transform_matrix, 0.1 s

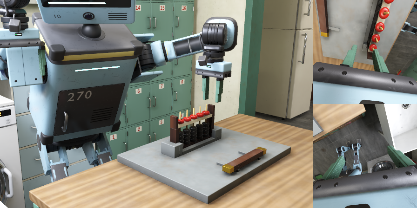R 314 -296 300, 0 0 -100, 0 -100 0, 110. L 478 269 190, 1 0 -100, -98 -20 -1, 40. Base. Camera 1325 -510 476, -81 53 -26, 55 84 1
right matrix: 1.000 0.000 0.001 0.314 0.000 -1.000 -0.001 -0.296 0.001 0.001 -1.000 0.300; gripper: 0.110
left matrix: 0.199 -0.980 0.006 0.478 -0.980 -0.199 -0.001 0.269 0.002 -0.006 -1.000 0.190; gripper: 0.040
base: 0.000 0.000 0.000

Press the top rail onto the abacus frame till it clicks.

right matrix: 1.000 0.000 0.001 0.314 0.000 -1.000 0.000 -0.296 0.001 0.000 -1.000 0.300
left matrix: 0.200 -0.980 0.006 0.523 -0.980 -0.200 0.001 0.260 0.000 -0.006 -1.000 0.180
